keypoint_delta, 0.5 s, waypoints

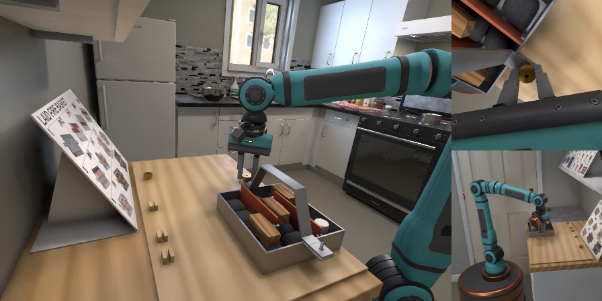R 78 273 602, 0 100 0, -96 0 26, 26. Camera 355, 2 32 95, 100 -7 0

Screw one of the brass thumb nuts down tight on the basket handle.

R500500500459500482541500521
